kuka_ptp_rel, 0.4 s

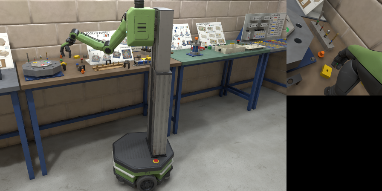R joints 30 26 87 -86 32, 601 -404 956, 0 -7 -100, 77 -63 4, 57, tips 15 11 124, 24 83 125, 6 82 125, -10 41 66. Torso joints 749. Base. Camera 293 1604 1472, -16 -90 -41, -99 16 3

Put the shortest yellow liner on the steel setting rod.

PTP_REL {A1 8.07, A2 -0.54, A3 -19.03, A4 10.23, A5 -10.25}
GRIP(56.3)
